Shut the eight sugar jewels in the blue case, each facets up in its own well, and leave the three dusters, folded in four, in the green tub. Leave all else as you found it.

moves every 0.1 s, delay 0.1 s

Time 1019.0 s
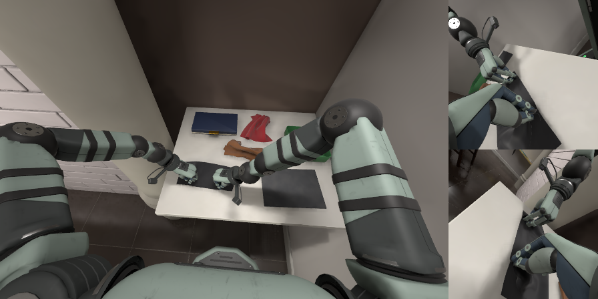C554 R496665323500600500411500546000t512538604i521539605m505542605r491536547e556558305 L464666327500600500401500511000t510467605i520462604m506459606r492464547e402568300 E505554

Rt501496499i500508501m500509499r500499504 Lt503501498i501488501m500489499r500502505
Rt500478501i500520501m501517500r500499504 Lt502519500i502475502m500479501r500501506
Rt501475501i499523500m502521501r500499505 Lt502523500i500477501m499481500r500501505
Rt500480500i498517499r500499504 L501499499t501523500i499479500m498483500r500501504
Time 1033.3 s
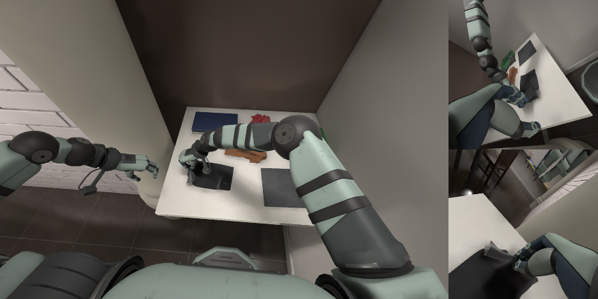C554 R464656340500600500401500513000t511532605i520543606m505544606r491536547e535567304 L434631315500600500406500467039t513487605i520435606m505435605r492466556e374573254 E505554

R505491498
R502495499
hold
hold
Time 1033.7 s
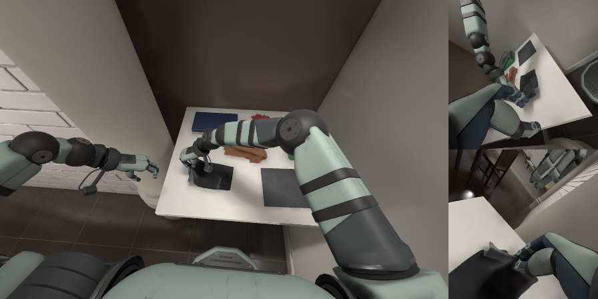C554 R466653340500600500401500513000t511532605i520543606m505544606r491536547e537563304 L434631315500600500406500466039t513487605i520435606m505435605r492466556e374573254 E505554

hold
hold
R504497498
R506493498
R509488498500501500500
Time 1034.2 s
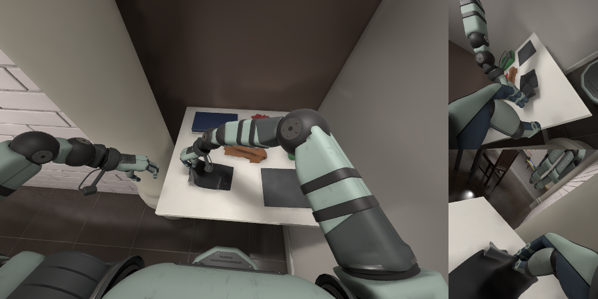C554 R466653339500600500401500513000t511532605i520543606m505544606r491536547e537563304 L434631315500600500406500466039t513487605i520435606m505435605r492466556e374573254 E505554

R511485498
R513482497500501500500
R516479497
R517477497500501500500
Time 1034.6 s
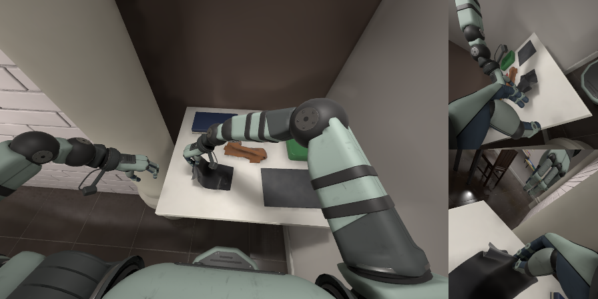C554 R471646339500600500401500514000t511532605i520543606m505544606r491536547e541557304 L434631315500600500406500467039t513487605i520435606m505435605r492466556e374573254 E505554

R516477497500501500500
R516478497500501500500
R516478497500501500500
R517477497500501500500
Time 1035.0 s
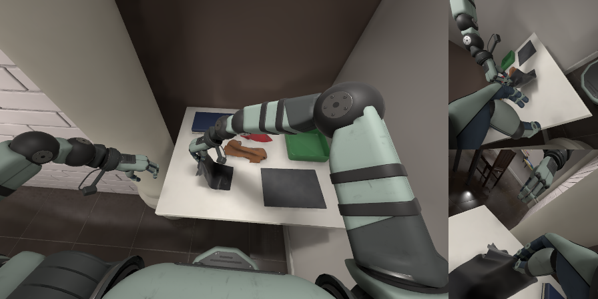C554 R478636338500600500401500516000t511532605i520543606m505544606r491536547e548548302 L434631315500600500406500466039t513487605i520435606m505435605r492466556e374573254 E505554

R517477497500502500500
R517477498500502500500
R516478498500502500500
R517478498500503500500
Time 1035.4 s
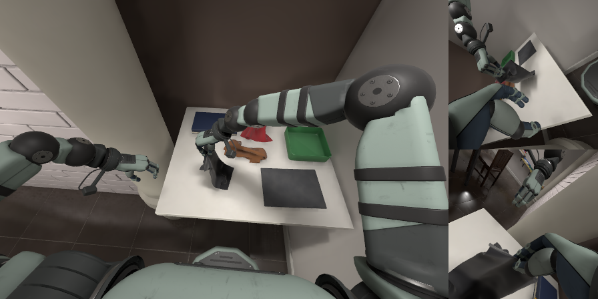C554 R485626337500600500402500518000t511532605i520543606m505544606r491536547e555539298 L434631315500600500406500466039t513487605i520435606m505435605r492466556e374573254 E505554

R517478498499504500500
R517478498499504500500e516488491
R517478498500505500500e516489490
R517478498500505500500
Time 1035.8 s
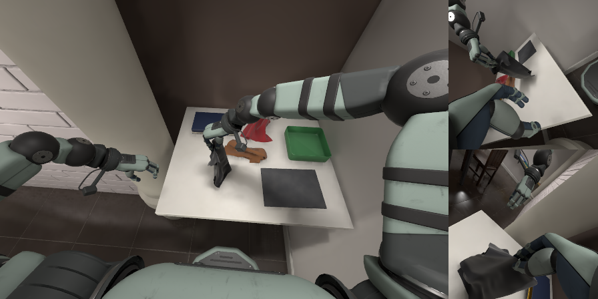C554 R492617337500600500403500524000t511532605i520543606m505544606r491536547e562533294 L434631315500600500406500466039t513487605i520435606m505435605r492466556e374574254 E505554

R517478499500505500500
R517480500500506500500
R518482500500507499500
R519484501500507499500
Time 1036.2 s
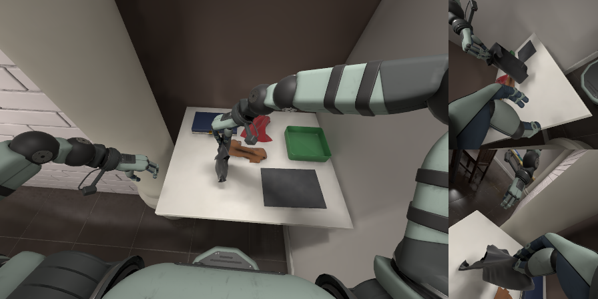C554 R499608337500600500406500533000t511532605i520543606m505544606r491536547e568527288 L434631315500600500406500467039t513487605i520435606m505435605r492466556e374573254 E505554

R519487501500507500500
R520489502500508500500
R521491503500509500500
R521493504500510500500
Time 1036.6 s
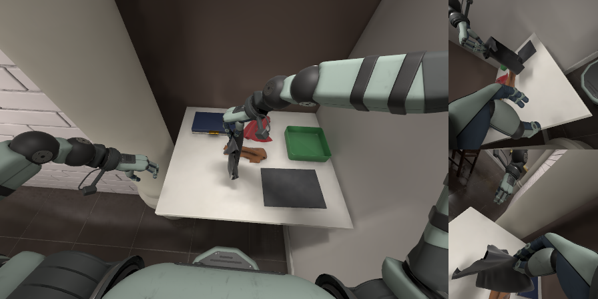C554 R507602338500600500410500544000t511532605i520542606m505544606r491536547e573523283 L434631315500600500406500466039t513487605i520435606m505435605r492466556e374573254 E505554

R521493504500510500500
R521494504500510500500
R521494504500510500500
R521494504500510500500
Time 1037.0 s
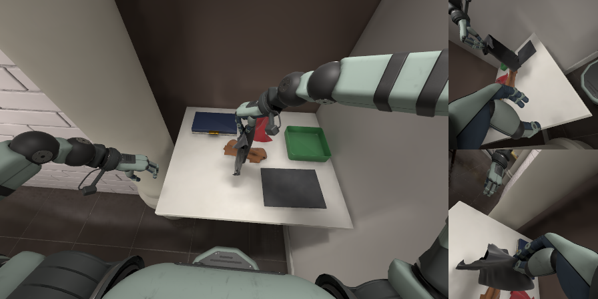C554 R516600341500600500418500557000t511532605i520542605m505544606r491536547e578521278 L434631315500600500406500466039t513487605i520435606m505435605r492466556e374573254 E505554

R521493504500510500500
R519494503500509500500
R515496502501507500500
R511497501500505499500
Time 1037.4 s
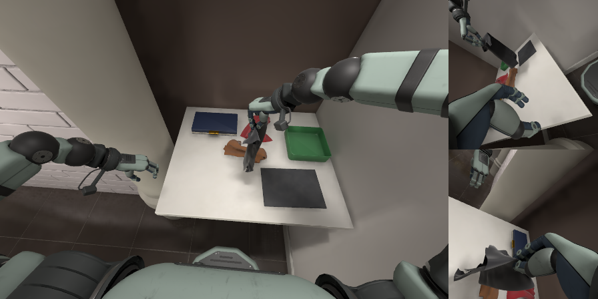C554 R524597343499600500427500568000t511532605i520542605m505544606r491536547e582520275 L434631315500600500406500466039t513487605i520435606m505435605r492466556e374573254 E505554

R508497500500503499500
R505498500500502500500
hold
hold
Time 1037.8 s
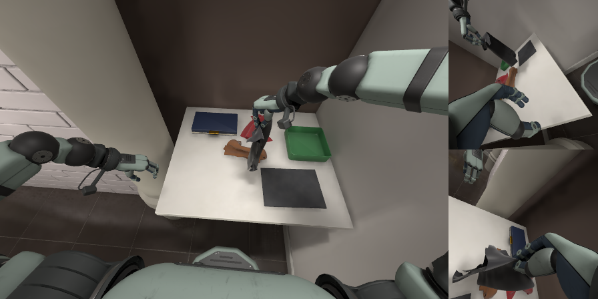C554 R527597343500600500430500572000t511532605i520542605m505544606r491536547e583519273 L434631315500600500406500466039t513487605i520435606m505435605r492466556e374573254 E505554

hold
hold
hold
hold
